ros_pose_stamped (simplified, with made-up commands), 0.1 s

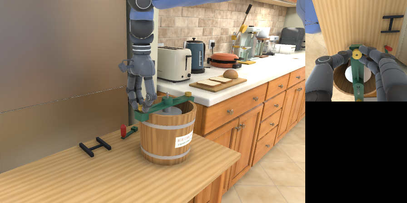R 586 -620 240, -1 0 -100, 85 -53 -1, 15, tips 0 -20 177, 15 16 177, -15 18 178. Base. Camera 290 38 513, 34 -88 -34, -93 -37 2
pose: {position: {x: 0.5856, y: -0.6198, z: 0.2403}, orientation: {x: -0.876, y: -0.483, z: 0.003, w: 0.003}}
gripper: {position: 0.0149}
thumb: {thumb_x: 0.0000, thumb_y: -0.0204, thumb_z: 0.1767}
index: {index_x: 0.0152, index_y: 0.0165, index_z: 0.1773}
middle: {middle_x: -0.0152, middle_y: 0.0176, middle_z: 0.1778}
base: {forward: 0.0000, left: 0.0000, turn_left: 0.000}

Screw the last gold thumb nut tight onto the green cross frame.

pose: {position: {x: 0.5864, y: -0.6212, z: 0.2405}, orientation: {x: -0.903, y: -0.429, z: 0.004, w: 0.005}}
gripper: {position: 0.0002}
thumb: {thumb_x: 0.0000, thumb_y: -0.0097, thumb_z: 0.1733}
index: {index_x: 0.0152, index_y: 0.0115, index_z: 0.1752}
middle: {middle_x: -0.0152, middle_y: 0.0091, middle_z: 0.1750}
